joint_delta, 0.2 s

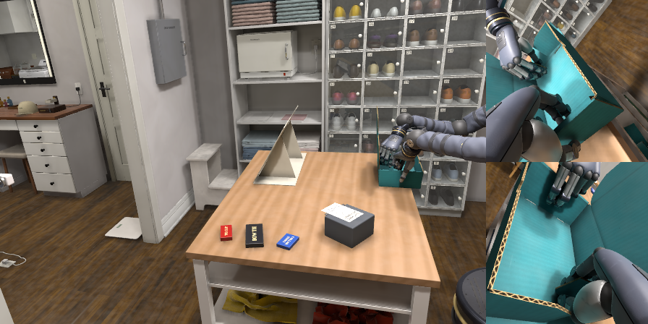R joints 41 27 -35 86 65 -68 -39, 599 -105 858, 16 8 -98, 39 91 14, 0, tips 13 40 123, 20 52 126, 5 53 124, -13 53 121, -27 53 109. L joints 78 40 -89 90 97 -50 -51, 567 103 880, 24 5 -97, 0 100 6, 25, tips 15 -28 123, 24 -69 125, 6 -67 125, -10 -41 63, -21 -40 57. Torso joints 670. Base. Camera 725 1599 1523, 31 -88 -36, -95 -31 -7

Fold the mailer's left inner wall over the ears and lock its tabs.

R493492496466505507484500t506526488i499484492m500493498r501498500l499497499 L472513526485542517448495t500498500i500503499m500502500r500500500l500500500 T499 B500500500
